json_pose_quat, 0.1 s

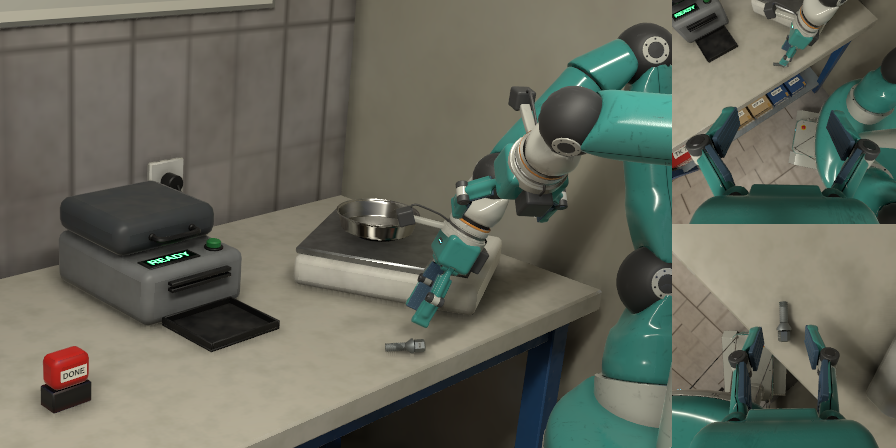R 398 -228 953, 40 2 -91, 7 -100 1, 48. L 349 36 1201, 15 -72 -68, -99 -16 -4, 96. Camera 597 1328 1621, -4 -94 -33, -100 1 7
{"right": {"position": [0.398, -0.228, 0.953], "rotation": [0.004, -0.978, -0.035, -0.207], "gripper": 0.048}, "left": {"position": [0.349, 0.036, 1.201], "rotation": [0.245, 0.694, -0.599, 0.316], "gripper": 0.096}}

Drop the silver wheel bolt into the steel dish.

{"right": {"position": [0.400, -0.227, 0.944], "rotation": [0.005, -0.978, -0.034, -0.208]}}
